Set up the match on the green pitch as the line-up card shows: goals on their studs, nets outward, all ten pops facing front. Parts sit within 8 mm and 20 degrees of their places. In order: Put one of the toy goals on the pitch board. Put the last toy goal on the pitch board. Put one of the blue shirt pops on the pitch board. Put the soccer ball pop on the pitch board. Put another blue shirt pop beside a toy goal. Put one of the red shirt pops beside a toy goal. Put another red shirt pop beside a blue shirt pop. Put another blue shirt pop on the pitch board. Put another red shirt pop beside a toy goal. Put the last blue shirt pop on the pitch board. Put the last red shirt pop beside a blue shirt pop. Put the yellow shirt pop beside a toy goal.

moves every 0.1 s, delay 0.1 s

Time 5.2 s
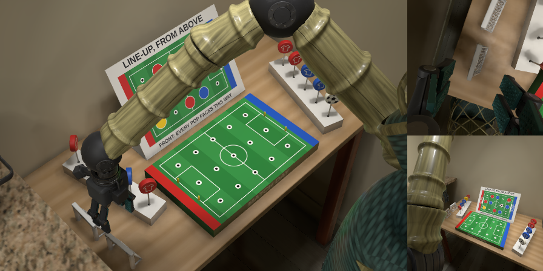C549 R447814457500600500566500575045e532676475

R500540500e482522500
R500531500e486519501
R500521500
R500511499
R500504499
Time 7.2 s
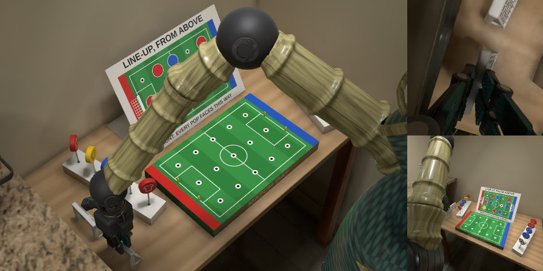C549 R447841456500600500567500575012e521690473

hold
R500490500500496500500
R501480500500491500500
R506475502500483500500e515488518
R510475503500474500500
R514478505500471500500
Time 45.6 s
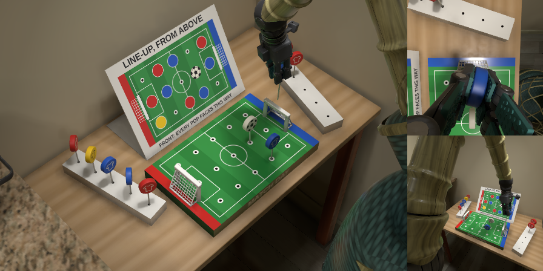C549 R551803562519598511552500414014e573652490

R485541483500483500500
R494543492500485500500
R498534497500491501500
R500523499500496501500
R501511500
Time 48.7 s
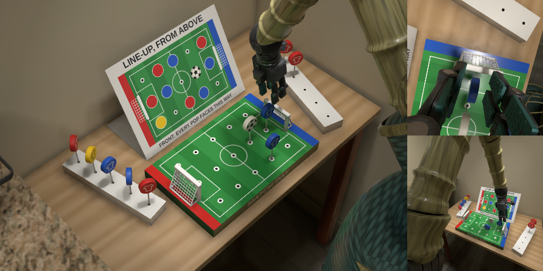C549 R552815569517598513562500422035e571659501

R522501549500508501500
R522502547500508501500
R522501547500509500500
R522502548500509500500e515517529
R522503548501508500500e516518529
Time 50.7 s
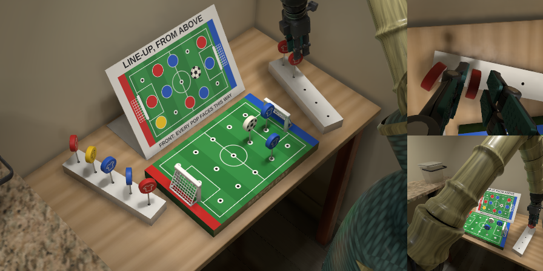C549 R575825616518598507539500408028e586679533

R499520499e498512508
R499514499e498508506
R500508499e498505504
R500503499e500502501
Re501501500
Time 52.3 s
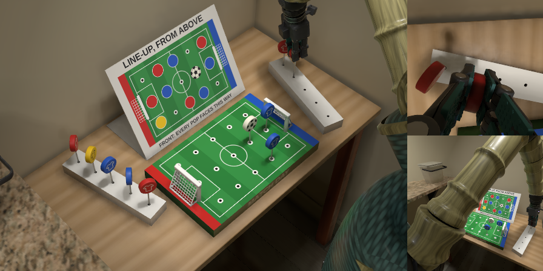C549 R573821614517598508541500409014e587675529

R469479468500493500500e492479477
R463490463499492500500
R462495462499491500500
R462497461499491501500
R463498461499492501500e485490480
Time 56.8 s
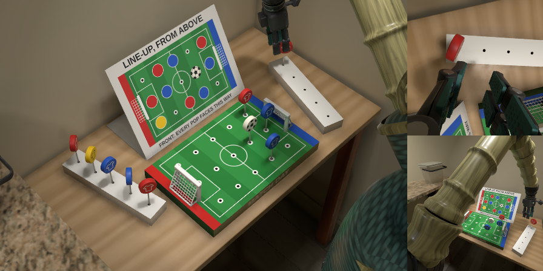C549 R562817620518598502518499402035e579683532

R515501523501508500500
R508501513501505500500
R503499505
hold
hold
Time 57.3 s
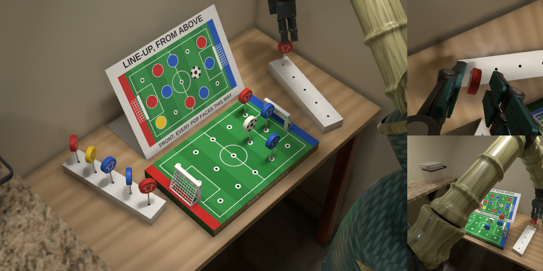C549 R567817629519598501506499400035e580687536

hold
R500506499500500500494
R500512499
R499518499
R499521499
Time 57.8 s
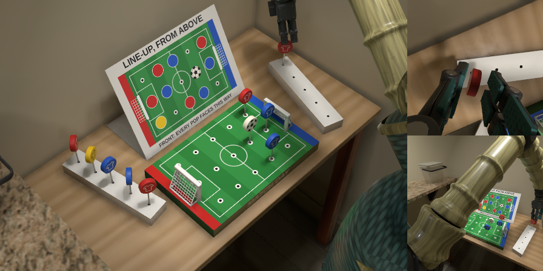C549 R567821629519598501507500400029e579690538

R500522499
R500520499
R499513499
R499508499
hold
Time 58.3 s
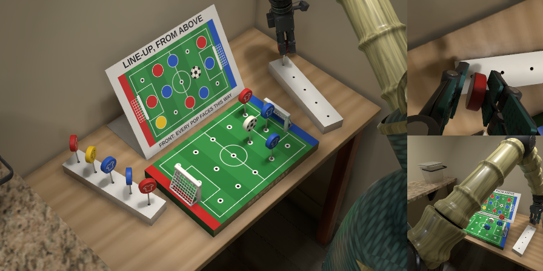C549 R567831629519598501507500400029e577696540

R500500499
R500499499500501500482
hold
hold
hold
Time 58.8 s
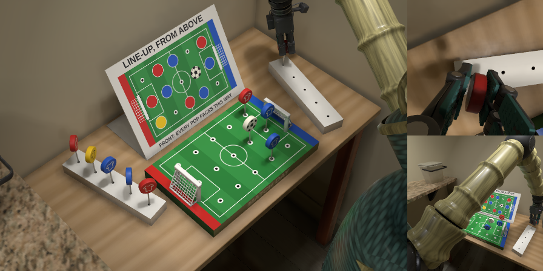C549 R567832629519598501506500400014e577696541

R500497500
R500488500
R500477499e506486493
R500463498501498500500e508478489
R499453497500496500500e509472485
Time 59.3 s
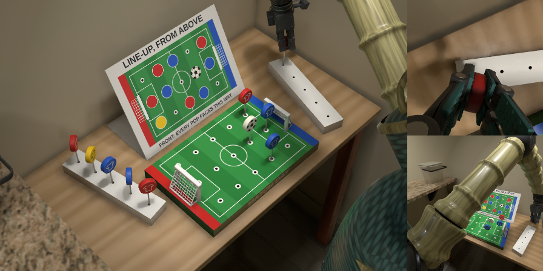C549 R567827629519598501506500400014e578693539

R497447492500495500500e509467481
R496449485500494499500e508465476
R493456473500493499500
R490464462499493500500
R487476453499493500500
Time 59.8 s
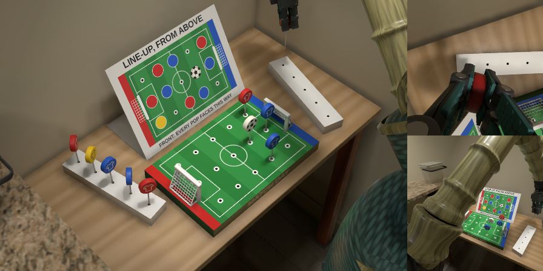C549 R565801622518598504516501401014e583674527

R486487448499492500500
R485494447499493500500e497474467
R485496447499493500500e498477468
R486497446499493500500e497479467
R486497446499493500500e497480467
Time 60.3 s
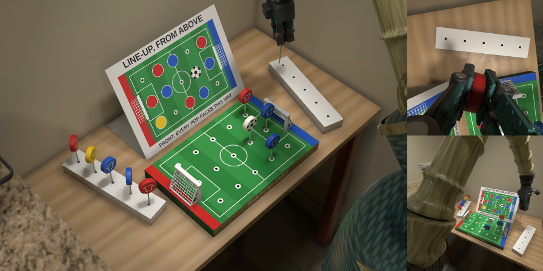C549 R557793592517598506531500405014e581656504

R486496446499493500500e497481467
R486496446499493500500e498483467
R486497446499493500500e499484467
R485497447499493500500e499485467
R485497447499493500500e499486467
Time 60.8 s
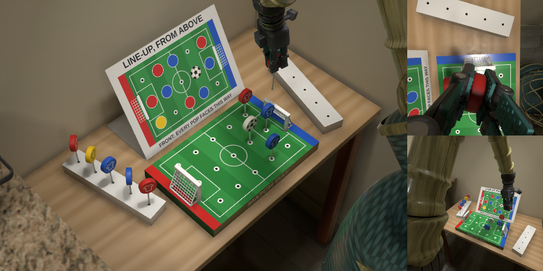C549 R549792562516598508544500410014e579646484

R485497446499492500500e500487467
R486498446499492501500e501488467
R486501447499493501500e499491469
R486510450499493500500e494496476
R487521454499493500500e487502485
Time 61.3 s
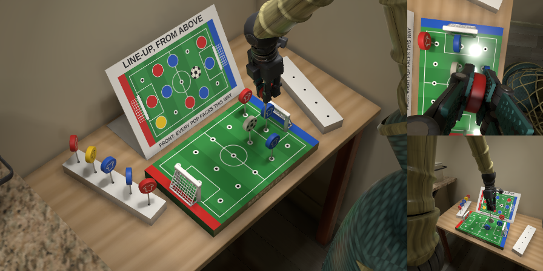C549 R542792533514598511557501418014e577641466

R490536465499493501500e478510500
R493546477499493501500e470517513
R496550488499493500500e468523522
R498547495499494500500e469525525
R500536499499496501500e476521520
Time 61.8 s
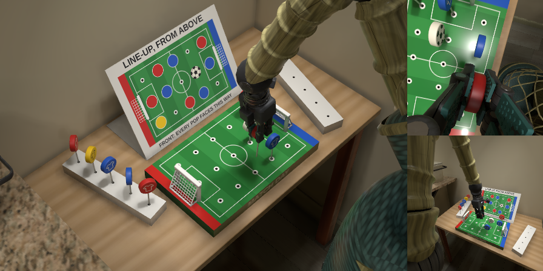C549 R538811519513598512566500425014e564648469

R500523500e484514513
R500511499
hold
R500500500
hold
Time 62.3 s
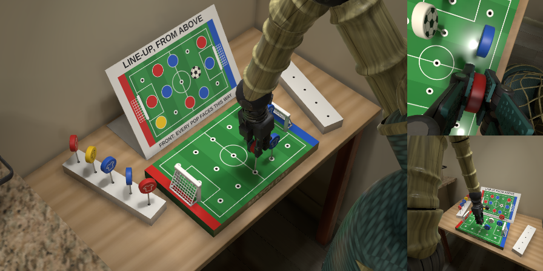C549 R538823519512599512569500427014e556655475

hold
hold
R501502500
R501505500
R501509500
R500512500
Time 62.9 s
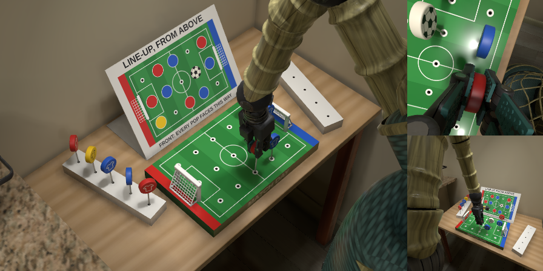C549 R538825519512599512569500427014e554656476

R500515500
R500515500
R500511499
R500505499
hold
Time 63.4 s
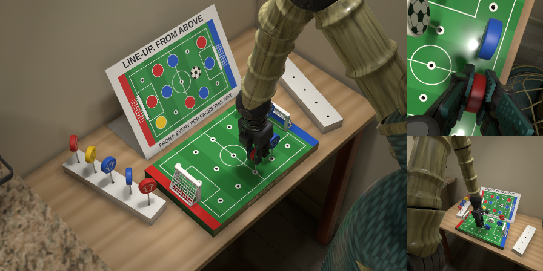C549 R538831520512599512569500427014e550661478

hold
hold
R500500500500500500521
hold
hold
hold
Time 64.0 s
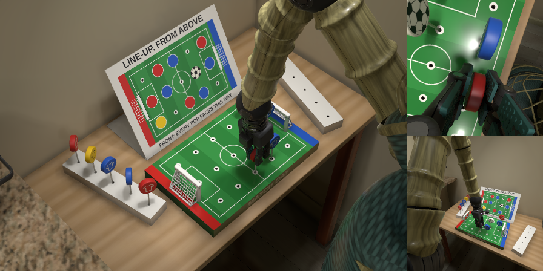C549 R538832519512599512569500428035e550661479

R500498500
R500490500
R499479499500499500500
R494467498500497500500
R487462497500494500500
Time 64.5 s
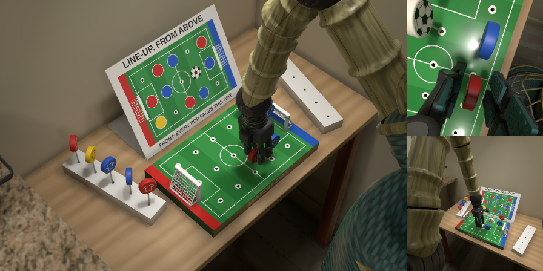C549 R537825519512599512570500428035e556655474

R471471494500490500500e514486484
R455485490500486499500e498498489
R448496489500485499500
R447500489500485500500
R448501488500485500500
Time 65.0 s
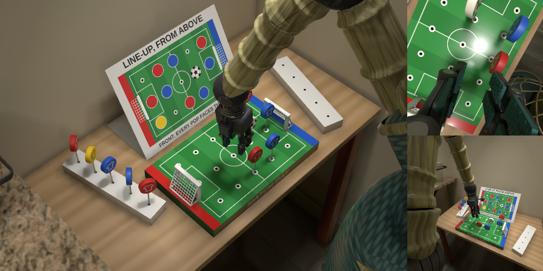C549 R517815515510598515584500446035e554653467

R448502488500485500500
R447503489500485501500e482513500
R447503489501485501500e483513501
R448502488501486501500
R448502488500486501500
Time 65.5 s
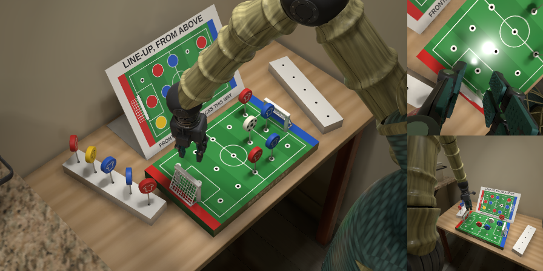C549 R487816509506598518596499472035e544661466

R448502488500485501500
R448502489500485501500
R451502490500486501500
R456502490500487500500
R466501492501490501500e489514504
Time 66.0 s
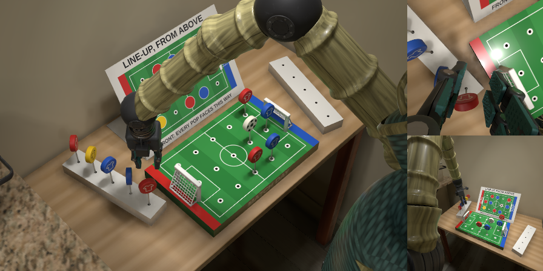C549 R459817503501598519600499499035e534671467

R478501495501493501500e494509504
R490500498500497501500e497504502
hold
hold
R501500500
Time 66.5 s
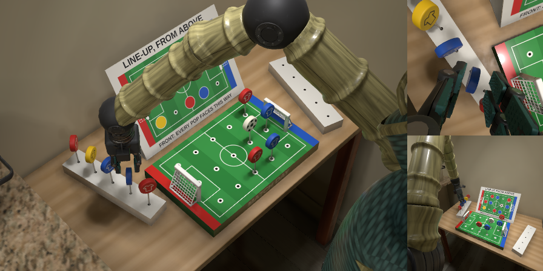C549 R451817501499598519600500507035e532673468

hold
hold
R499506500500501500494
R498512500
R498519500500502500500
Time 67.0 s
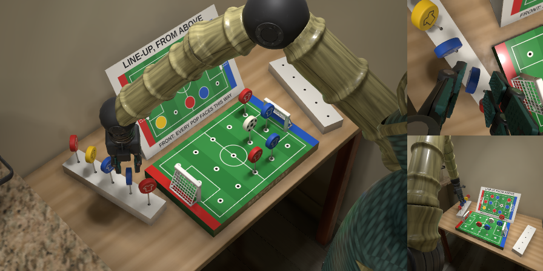C549 R451819501499598519600500506030e530675468

R499523500
R500523500
R500520500
R500515499
R500509500
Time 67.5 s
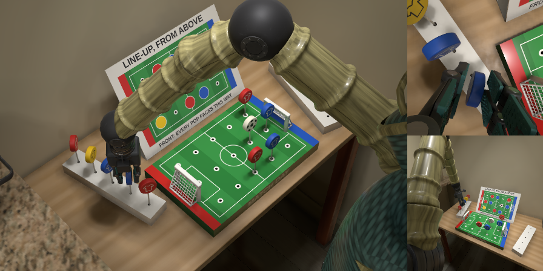C549 R450830501499598519600500505029e525682468

hold
hold
R500500500500500500482
R500500499
hold
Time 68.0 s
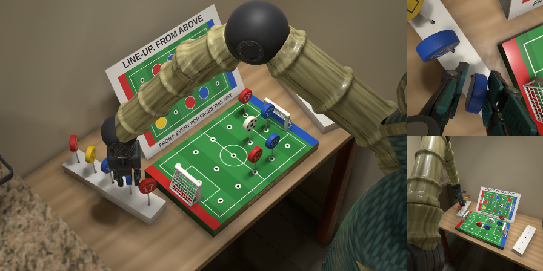C549 R450832501499598519600500505019e524683468

hold
R500498500
R500489500
R500478500500501500500
R501465500500503500500e516480501
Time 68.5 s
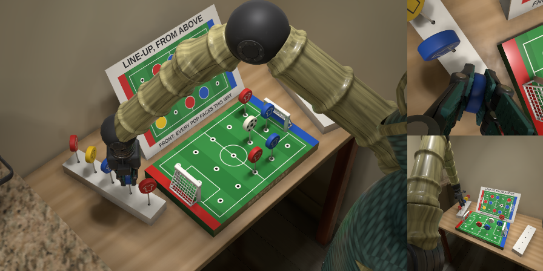C549 R450829501499598519600500505014e526680467

R503455501500506500500
R512452504499510500500
R522455507499513499500
R533465512499515499500
R542476516499516500500e528475500
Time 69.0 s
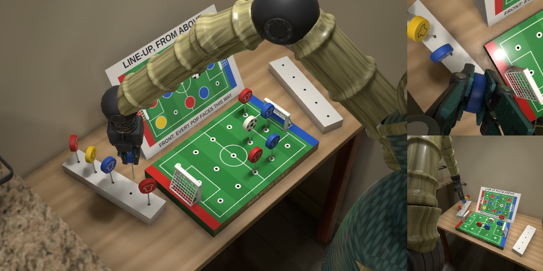C549 R457805503502598518599501488014e540664465

R547487518499515500500e526479502
R550494519500515499500e523483502
R550497519500515499500e520485503
R550499519499515499500e519486503
R550502518499515499500e517489504
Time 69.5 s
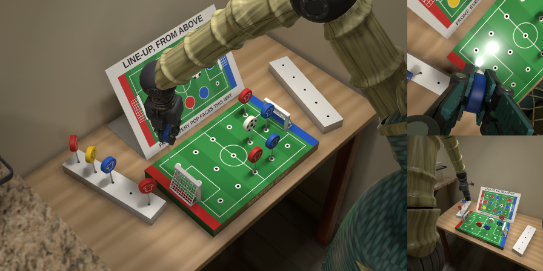C549 R484800513506599516591501459014e553654467

R549507518500515499500e514493505
R545517516500515500500
R538529514500515500500
R526538510500515499500
R513540505500513500500
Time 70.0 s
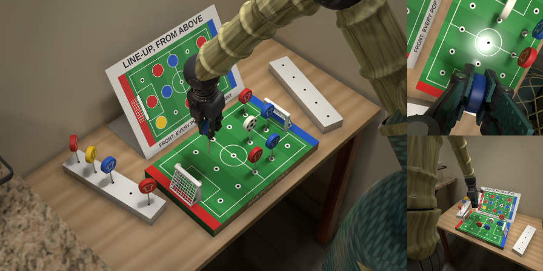C549 R508810522510599512576500435014e554656472

R506533501500507500500
R502522500500503500500
R501511499
hold
hold
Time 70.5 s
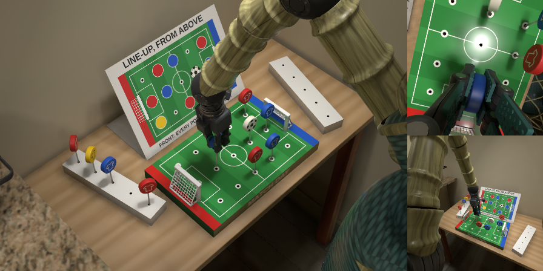C549 R510823523512599511569500427014e547662475

hold
R500502499
R500504499e498502503
R500508499e496505504
R500512500e493508505
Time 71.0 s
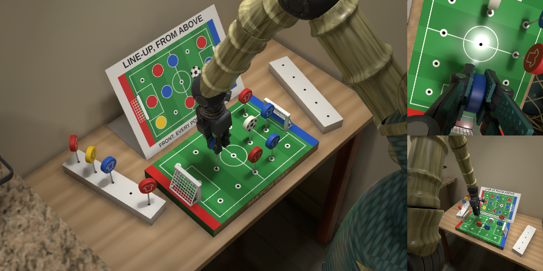C549 R510824523512599511569500427014e546663476

R500515500e491510505
R500515500e491510505
R500511499e494507503
R500505499e497503501
Re499501500
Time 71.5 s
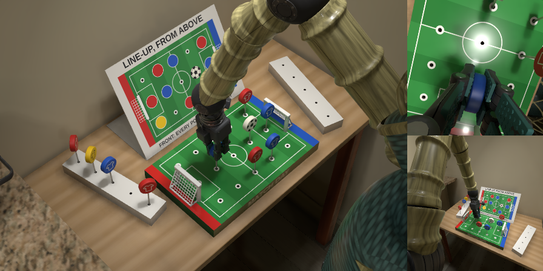C549 R510831523512599511569500427014e542667478

hold
hold
hold
R500500500500500500521
hold
hold
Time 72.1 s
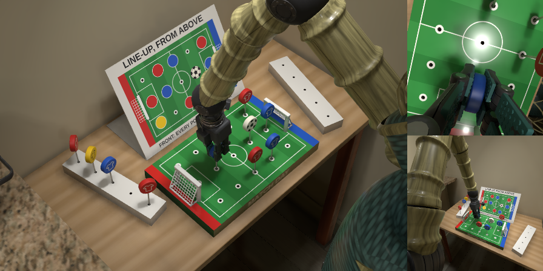C549 R510832523512599511569500427024e542667478

hold
R500494500
R500484500
R497472497501501500500
R491462494501503500500e516479482
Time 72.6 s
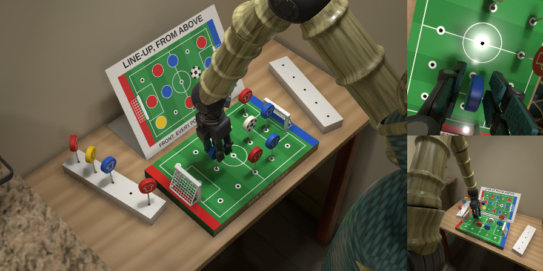C549 R510827523512599511569500427035e545663474

R480466486500506499500
R466480478500509499500
R456493472500510499500e481508472
R453500469500510499500e482512486
R454502470501510499500e486513501
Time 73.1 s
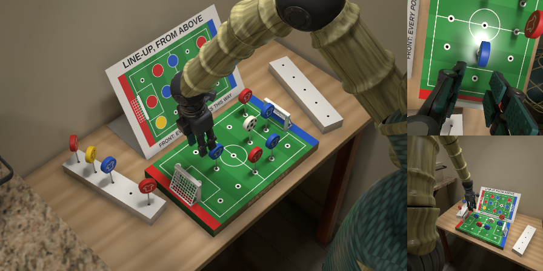C549 R496815513514599510559500419035e543661463

R455503471500510500500e487514507
R456503472500510500500e484515501
R457503472500510500500e484516502
R464503476500508500500e486514500
R476502484500505500500e490511500
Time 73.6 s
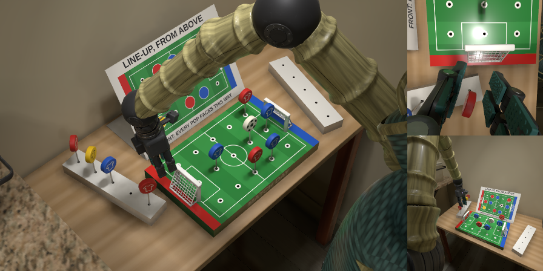C549 R471816497517598508542500409035e535669463

R486501491500503500500e495506504
R494500496
hold
hold
hold
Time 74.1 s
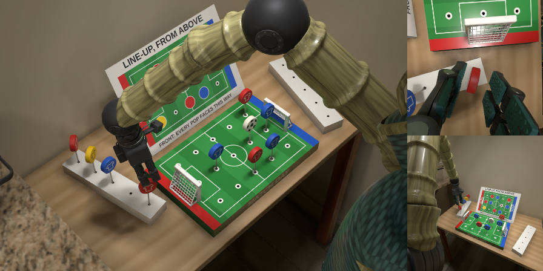C549 R464817492518598507537500407035e531672463

R501506500500501501494
R501513499
R501519499
R501523499
R500523500500501500500
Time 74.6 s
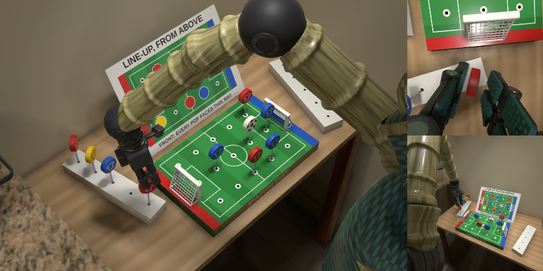C549 R464823492517598507537500407029e528676464

R500520500
R500514500500500500500e494509505
R500509500
hold
hold
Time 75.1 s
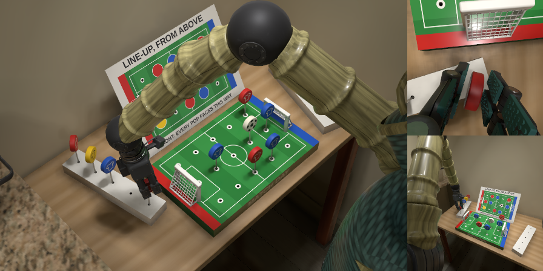C549 R464832492518598507536500407029e525681465

R500499499500500500482
hold
hold
hold
R500499500
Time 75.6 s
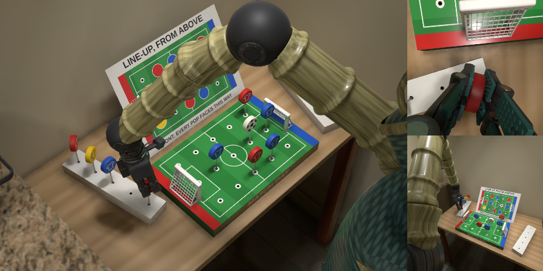C549 R464832492518598507536500407014e525681465

R500491500
R501480500
R503467501500498500500
R506459503500496500500e522475498
R517459509500494499500e528471503
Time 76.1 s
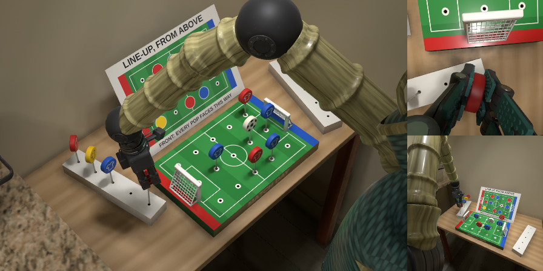C549 R466818493517598507539500408014e532672463

R528464515500492499500e532471507
R535470519500491499500e534472510
R538474521500490499500e534474511
R540481522500490499500e533477512
R541490522500491499500e529483513
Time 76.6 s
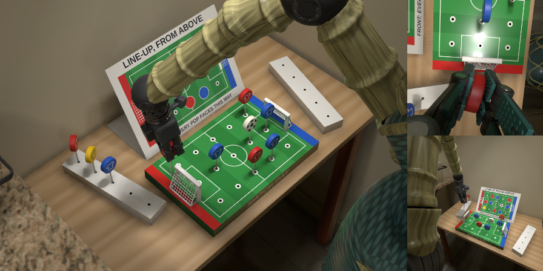C549 R485803503516598511554500416014e550657469

R537509520501491499500e515494514
R529528516501490499500
R516540509500491499500
R506540504500492499500
R502531501
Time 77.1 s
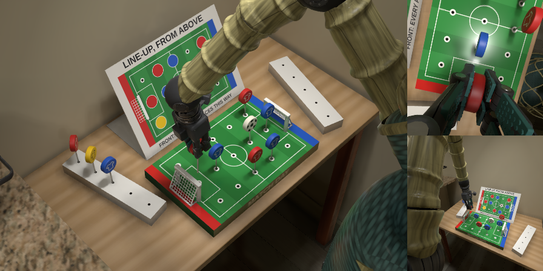C549 R498817510515598514568500427014e549660476

R501521499e486512502
R500510499501500500500e493506502
Re498502500
hold
hold
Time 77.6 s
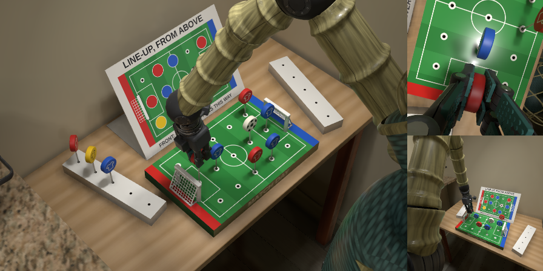C549 R498823510516598515569500427014e545663476

R500502500
R499505500
R499509500
R500513500
R500515500
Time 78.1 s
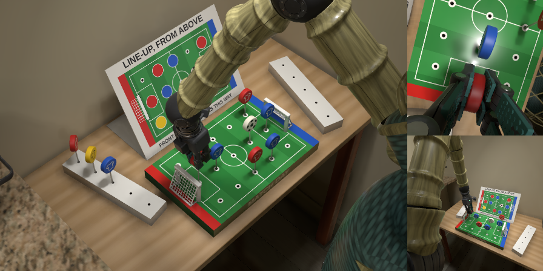C549 R498826511516598515569500427014e544665477

R500514499
R500510499
R500505500
R500502500
hold
